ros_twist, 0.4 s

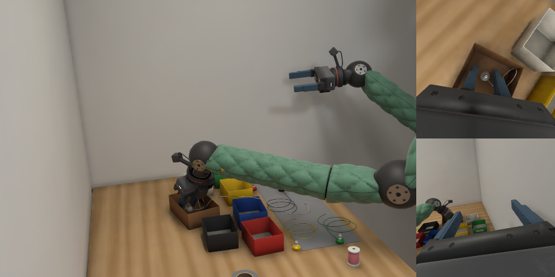R 769 -167 324, 91 41 -7, 42 -90 15, 110. L 984 235 26, 46 -21 -86, -42 -91 0, 32. Camera 299 1381 678, 44 -84 -32, -89 -44 -6

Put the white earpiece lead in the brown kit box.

right_twist: {linear: {x: 0.001, y: 0.000, z: 0.000}, angular: {x: 0.00, y: 0.00, z: 0.00}}
right_gripper: {position: 0.110}
left_twist: {linear: {x: -0.009, y: 0.007, z: 0.079}, angular: {x: 0.00, y: 0.00, z: 0.00}}
left_gripper: {position: 0.032}
